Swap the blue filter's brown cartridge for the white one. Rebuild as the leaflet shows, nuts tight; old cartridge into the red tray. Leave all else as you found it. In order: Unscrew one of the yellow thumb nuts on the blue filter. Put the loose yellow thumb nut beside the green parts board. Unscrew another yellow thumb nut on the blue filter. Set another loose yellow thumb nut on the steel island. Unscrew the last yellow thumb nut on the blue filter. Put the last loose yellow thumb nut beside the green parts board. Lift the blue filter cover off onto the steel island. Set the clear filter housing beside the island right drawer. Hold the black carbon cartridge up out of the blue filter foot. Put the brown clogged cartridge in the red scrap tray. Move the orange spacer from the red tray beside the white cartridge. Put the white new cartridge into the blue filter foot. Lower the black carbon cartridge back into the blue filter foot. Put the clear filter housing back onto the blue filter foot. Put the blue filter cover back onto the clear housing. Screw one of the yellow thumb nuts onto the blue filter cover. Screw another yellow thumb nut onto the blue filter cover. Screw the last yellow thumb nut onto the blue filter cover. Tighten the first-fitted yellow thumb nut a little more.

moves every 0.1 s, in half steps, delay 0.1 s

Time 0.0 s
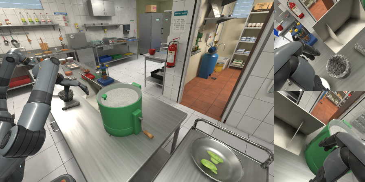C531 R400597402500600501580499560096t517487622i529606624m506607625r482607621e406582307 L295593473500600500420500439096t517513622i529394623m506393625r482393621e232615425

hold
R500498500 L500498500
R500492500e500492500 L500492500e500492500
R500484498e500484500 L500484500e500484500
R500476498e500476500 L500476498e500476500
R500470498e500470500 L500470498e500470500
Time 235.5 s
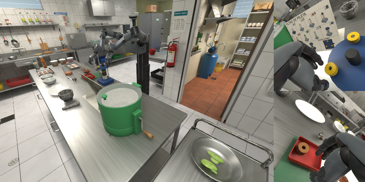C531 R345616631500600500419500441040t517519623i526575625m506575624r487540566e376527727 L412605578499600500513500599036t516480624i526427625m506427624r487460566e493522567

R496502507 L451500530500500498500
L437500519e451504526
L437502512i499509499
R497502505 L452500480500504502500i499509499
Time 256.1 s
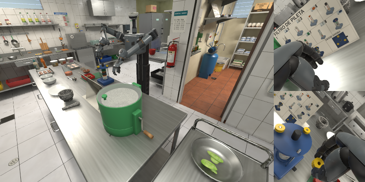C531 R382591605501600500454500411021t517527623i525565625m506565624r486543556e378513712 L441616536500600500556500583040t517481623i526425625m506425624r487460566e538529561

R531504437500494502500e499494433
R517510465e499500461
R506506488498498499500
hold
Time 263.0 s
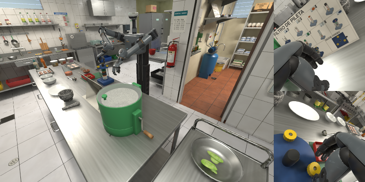C531 R384605592501600500401501485044t513512624i526572624m506573625r487540566e382520674 L441616537500600500557501582040t517481623i526425625m506425624r487460566e538529561

R559502497500500500500t504508499
R544500531t500502500 L497498503
R512498553
R496500564t499499500e485484542
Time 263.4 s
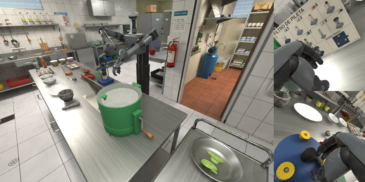C531 R392605590500600500401500485037t518522623i526573624m506578626r487540566e383520672 L441617535500600500556500583040t517481623i526425625m506425624r487460566e539529561

R490500562t499499500m500489498
R463502537m500491498
R442502505i499491499m500498499
R461500472i500497500m500501500
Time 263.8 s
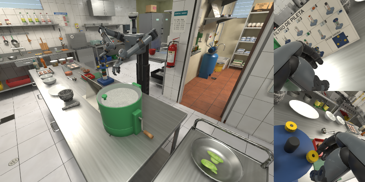C531 R387605601500600500401500485036t517521624i526575625m506572624r487540566e380518681 L441616536500600500556500583040t517481623i526425625m506425624r487460566e538529561

R495502452
R507500441i500501500
R508498439t508505500i500501500e520506452
R532500462t509511500e520498463 L503504495
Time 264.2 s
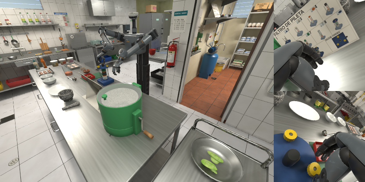C531 R384605594501600501401501485044t510512623i526572625m506573624r487540566e381520676 L441616537500600500557500582040t517481623i526425625m506425624r487460566e538529561

R558502495t505509499e515492478
R545500533t500502500 L499500502
R512496553t498499500
R496500564
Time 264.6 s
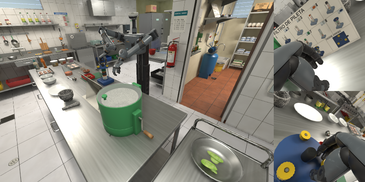C531 R392605591500600500401500485038t518522623i526573624m506580626r487540566e383519673 L441617535500600500556500583040t517481623i526425625m506425624r487460566e539529561

R490502564m500490498 L497496507
R464502539m500491498
R441500503i499491499m500498499e491502523
R460500470i500497500m500501501 L503500497
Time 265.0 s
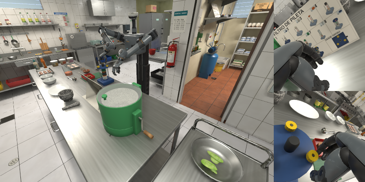C531 R387605601500600500401500485036t517521623i526575625m506572624r487540566e380518681 L441616536500600500556500583040t517481623i526425625m506425624r487460566e538529561

R497502451m500502501
R507502441i500501500
R506500439t508504501
R532500462t509510500 L501502496
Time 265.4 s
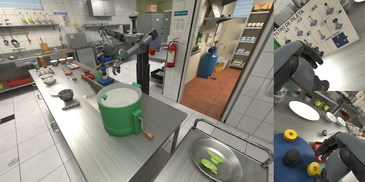C531 R384605592501600500401501485044t512512624i526573625m506573625r487540566e382521673 L441616537500600500557501582040t517481623i526425625m506425624r487460566e538529561

R561502496t505509500e515494476
R545500533t500502500e503486505
R512498553e491484531
R496500564t498498500m500495499
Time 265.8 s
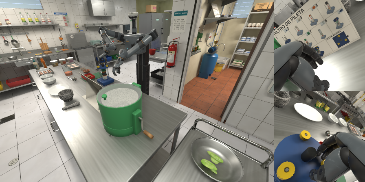C531 R392605591500600500401500485039t518522624i526573624m506581626r487540566e383518673 L441617535500600500556500583040t517481623i526425625m506425624r487460566e539529561

R494500563m500489498 L497496507
R480502537t499499500m500490498 L499498504
R472502504i499490500m500498500
R483500473m500501500 L504500499
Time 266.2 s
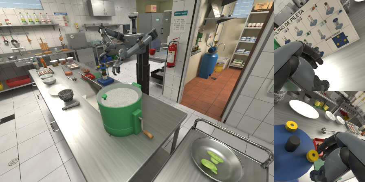C531 R389606601500600500401500485037t517520624i526576625m506572624r487540566e380518680 L441616536500600500556500583040t517481623i526425625m506425624r487460566e538529561

R501500459i500499500
R505500470i500501500 L501502496
R502500489
hold
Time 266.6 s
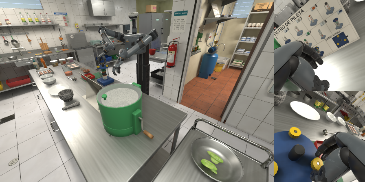C531 R388606594500600500401500485036t517520624i526572625m506573624r487540566e381519676 L441616536500600500556500583040t517481623i526425625m506425624r487460566e538529561

hold
hold
hold
R499502521
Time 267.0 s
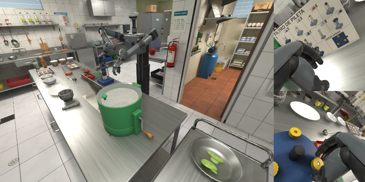C531 R387605595500600500401500485036t517520624i526573625m506573624r487540566e381519676 L441616536500600500556500583040t517481623i526425625m506425624r487460566e538529561

R493502541
R474500531
R461500507e495498515
R481502478e505500487
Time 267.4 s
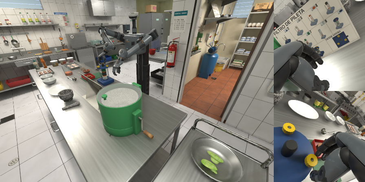C531 R384606600500600500401500485036t517520624i526573625m506573624r487540566e379519682 L441616536500600500556500583040t517481623i526425625m506425624r487460566e538529561

R506500454e512506462
R511500442e516508453
R508500439t507504500
R532500460t509511500
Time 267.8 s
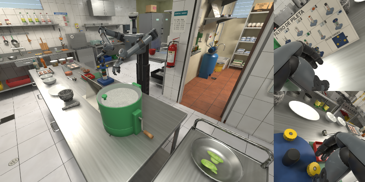C531 R384606592501600500401501485044t512512624i526573625m506573624r487540566e382520673 L441616537500600500557501582040t517481623i526425625m506425624r487460566e538529561

R557502497
R545500533t500502500
R514498552
R498500564t498499500e485486542
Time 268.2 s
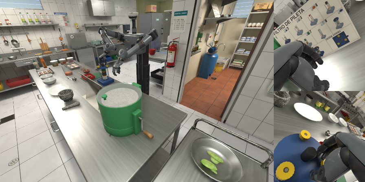C531 R392606590500600500401500485037t518522624i526573625m506578625r487540566e383520671 L441617535500600500556500583040t517481623i526425625m506425624r487460566e538529561

R492500561t499499500m500489498e486486544 L499496506
R463502537m500491498e486496538
R441500501i499491499m500498500 L504498501
R460500470i500497499m500501500
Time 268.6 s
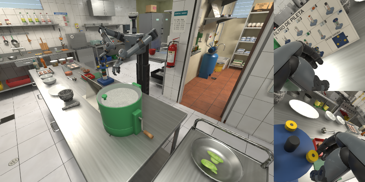C531 R387606601500600500401500485036t517521624i526575625m506571624r487540566e380518680 L441616536500600500556500583040t517481623i526425625m506425624r487460566e538529561

R495502452m500502501
R507502443i500501500
R507500441t507505500
R532500462t509511500
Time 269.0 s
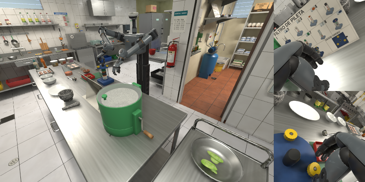C531 R384606594501600501401501485044t510512624i526572624m506573625r487540566e381520676 L441616537500600500557500582040t517481623i526425625m506425624r487460566e538529561

R558502495t505509499e517490476
R544500531t500502500
R513498555t498499500
R497500566
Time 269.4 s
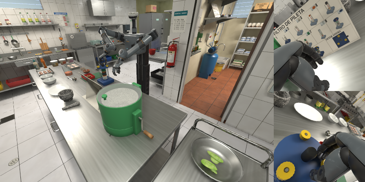C531 R392606590500600500401500485036t519522623i526573624m506577626r487540566e384519671 L441617535500600500556500583040t517481623i526425625m506425624r487460566e538529561

R490500562m500490498 L499496506
R461502538m500491497
R440502508i499491499m500498499
R461500474i500497500m500501500e502504491
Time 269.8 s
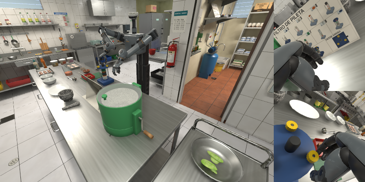C531 R387606601500600500401500485036t517521623i526575625m506572624r487540566e380518680 L441616536500600500556500583040t517481623i526425625m506425624r487460566e538529561

R497502451i500499500m500502501e514504462
R509502440i500501500e518508453
R506498439t508502501
R521498456t512506501 L504504493
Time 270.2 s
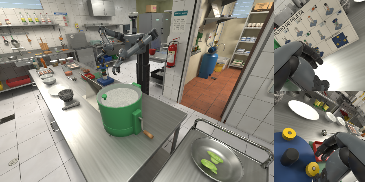C531 R383606595501600501401501485041t506515623i526572625m506573625r487540566e381520676 L441616537500600500557500582040t517481623i526425625m506425624r487460566e538529561

R534500486t512510500
R523502521t503504500 L500502498
R500498543t499500500 L497496507
R494498536 L496494509
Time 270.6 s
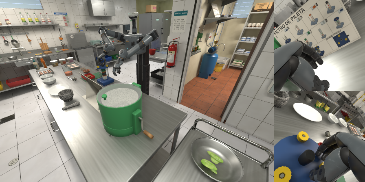C531 R388606590500600501401500485035t520521624i526573624m506573625r487540566e383520673 L442617535500600500556500583040t517481623i526425625m506425624r487460566e539529561

R496500517
R498502500
L501504494
R503500495
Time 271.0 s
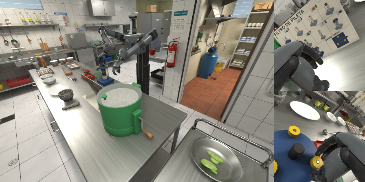C531 R387606596500600500401500485036t517521624i526573624m506573625r487540566e381520676 L441616537500600500556500583040t517481623i526425625m506425624r487460566e538529561

hold
hold
R499498504
hold
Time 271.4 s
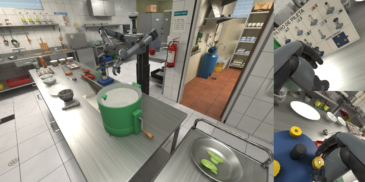C531 R387606595500600500401500485036t517521624i526573624m506573625r487540566e381520676 L441616536500600500556500583040t517481623i526425625m506425624r487460566e538529561

hold
hold
hold
R498498500500488500500
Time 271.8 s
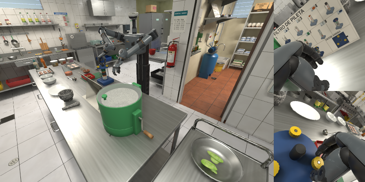C531 R387606595500600500401500485036t517521624i526573624m506573625r487540566e381519676 L441616536500600500556500583040t517481623i526425625m506425624r487460566e538529561

R496498499500474500500e494492520
R496500501500458500500
R500498500498442500500
R500500500498430499500
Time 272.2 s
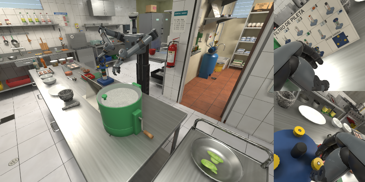C531 R387606595500600501405500467036t517521624i526573624m506573625r487540566e380519680 L441616536500600500556500583040t517481623i526425625m506425624r487460566e538529561

R500500502500424498500e483502561
R500500502500430498500
R500498500498442499500
R500500500498466500500 L502500500
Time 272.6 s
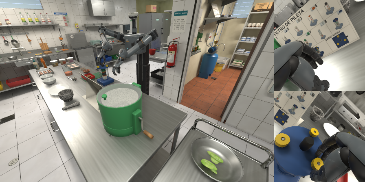C531 R387606595500600501435501424036t517521624i526573624m506573625r487540566e376519692 L441616536500600500556500583040t517481623i526425625m506425624r487460566e538529561

hold
hold
hold
hold
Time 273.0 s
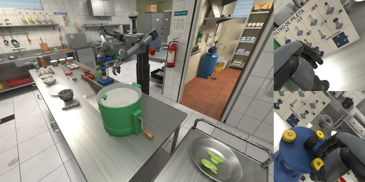C531 R387606595500600500447500415036t517521624i526573624m506573625r487540566e375520696 L441616536500600500556500583040t517481623i526425625m506425624r487460566e538529561

hold
R498500500
hold
hold
R500500500
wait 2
Rt500505500i500496500m500495500
R500502502
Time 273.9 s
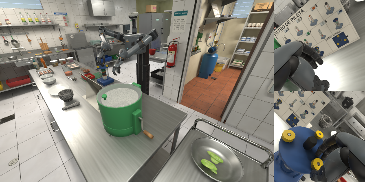C531 R387606595500600500447500415036t517521624i526573624m506573625r487540566e375520696 L441616536500600500556500583040t517481623i526425625m506425624r487460566e538529561

Rt500505500i500496500m500495500
Rt500504500i500496500m500495500
Rt500499500i500496500m500495500
R500500500500502500500i500496500m500499500
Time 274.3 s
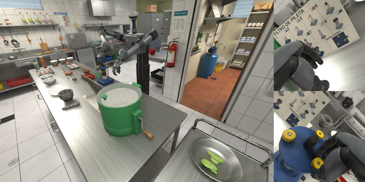C531 R387606595500600500447500415025t517525624i525567625m506566625r487540566e375520696 L441616536500600500556500583040t517481623i526425625m506425624r487460566e538529561

R500500500500510500500t500501499i500501500m500499499
R500500502500518500500t500510498i500497499m500495498r500500499e505494487
R500500502500532500500t501517496i500494498m500492497r500500497
R502498500500544500500
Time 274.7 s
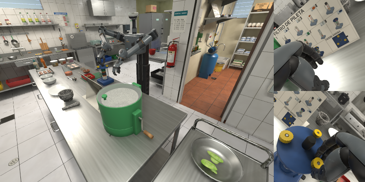C531 R387606595500600500439500421023t517526623i525566624m506565624r487540566e376520694 L441616536500600500556500583040t517481623i526425625m506425624r487460566e538529561

R500498500500548500500r500500497
R500500500502548500500t504514496i499493498m500492497r500500497
R498500500502546500500t505517495i499493498m500490496r500500497e513492460
R499498502500540502500t506519495i499492498m500489496r500500497
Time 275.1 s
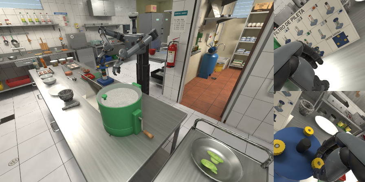C531 R387606595501600500413501451022t514527623i525565624m506565624r487540561e378519685 L441616536500600500556500583040t517481623i526425625m506425624r487460566e538529561

R500498502500534502500t507520494r500500497
R500498502500530500500
R499500502500526500500r500501498
R500500502502522500500
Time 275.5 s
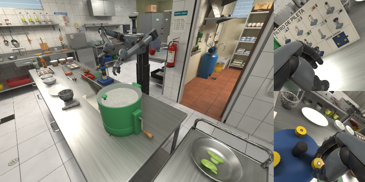C531 R387606595500600499405500469021t514527623i525565624m506565624r487540558e379519681 L441616536500600500556500583040t517481623i526425625m506425624r487460566e538529561

R500498502502514500500
Rt508520495r500501499
hold
hold
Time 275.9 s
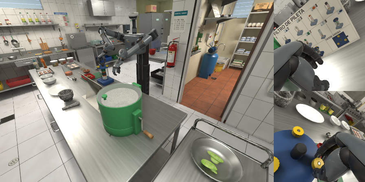C531 R387606595500600500403500477021t514527623i525565624m506565625r487542557e380519678 L441616536500600500556500583040t517481623i526425625m506425624r487460566e538529561

R500500502500518500500
R499500502500534500500
R500500502500536500500t509520494i499491498r500501500e514500470
R500500502500532502500
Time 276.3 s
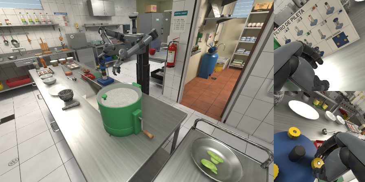C531 R387606595501600500400501494021t515527623i525565624m506565625r487542556e382520674 L441616536500600500556500583040t517481623i526425625m506425624r487460566e538529561

R500500502500520502500
hold
hold
R500498502t508516496i499493498m500491497
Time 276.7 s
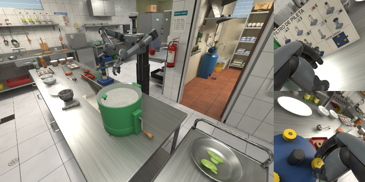C531 R387606595500600500400500502022t514527623i525565625m506566625r486543557e383520672 L441616536500600500556500583040t517481623i526425625m506425624r487460566e538529561

Rt503505499i500498499m500497499
Rt500499500i500501500m500501500
Rt500499500m500502500
R500498500t500498500i500501500m500502500
R500496500500502500500t500498500i500502500m500503500
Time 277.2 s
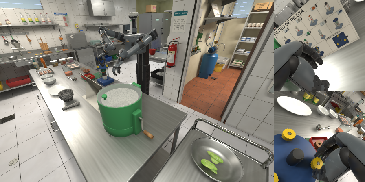C531 R387606595500600500400500503026t514525624i525567625m506567625r486543557e383520672 L441616536500600500556500583040t517481623i526425625m506425624r487460566e538529561

R500482500t501495500i501505500m500505500r500499502
R500466500t502491500i501509500m500509500r500499505
R500446500500502500500t502493500r500498506
R499434494500506500500r500498506
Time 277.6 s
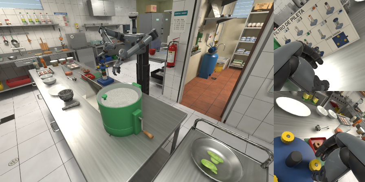C531 R387601595500600500400500504040t515519624i526574625m506575625r487542560e383517674 L441616536500600500556500583040t517481623i526425625m506425624r487460566e538529561

R488450458502516500500t501499500r500499505e524488470
R481474416500526500500e540510425
R478492396500530500500r500500502e550530406
R479502400500530500500
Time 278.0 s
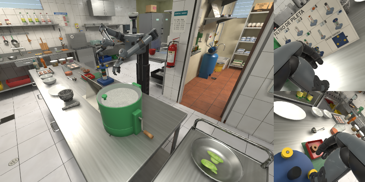C531 R384592587500600500401500515044t516516624i526577625m506577625r487540566e388517667 L441616537500600500556500583040t517481623i526425625m506425624r487460566e538529561

R487512433500524500500
R495516468500514502500
R496510493499506502500
R499504502
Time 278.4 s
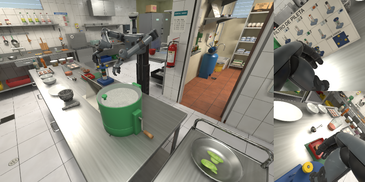C531 R382594570501600501405500533044t517516624i526577625m506577625r487540566e398525651 L441616536500600500556500583040t517481623i526425625m506425624r487460566e538529561

hold
hold
hold
hold
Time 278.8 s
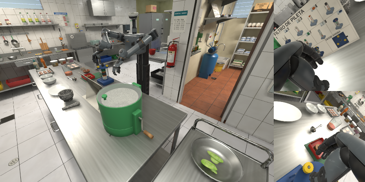C531 R381594571500600500406500533044t517516624i526577625m506577625r487540566e397525651 L441616536500600500556500583040t517481623i526425625m506425624r487460566e538529561

R498516500t500501500i500499500m500499500
R498534500t501507499i500497499m500496499r500500499
R498542499t500502500i500497500m500497500r500500501
R500538498t500504500m500498500r500500501
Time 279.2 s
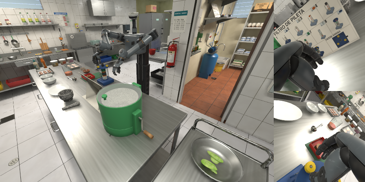C531 R381598571500600500406500533041t517518623i526576625m506576625r487540566e397528651 L441616536500600500556500583040t517481623i526425625m506425624r487460566e538529561

R502534500t500511499i500494500m500494499r500500498
R500526500t500502500i500499500m500498500r500500499
R500516500t500497500m500501500r500500501
Rr500500501
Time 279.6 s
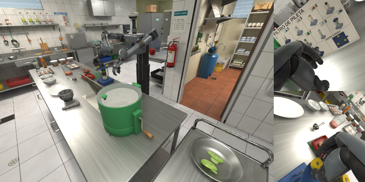C531 R381605570500600500406500533029t517526623i526571625m506571624r487540565e397532650 L441616536500600500556500583040t517481623i526425625m506425624r487460566e538529561

Rm500501500r500500501
hold
R501498504
R507498521e491482512
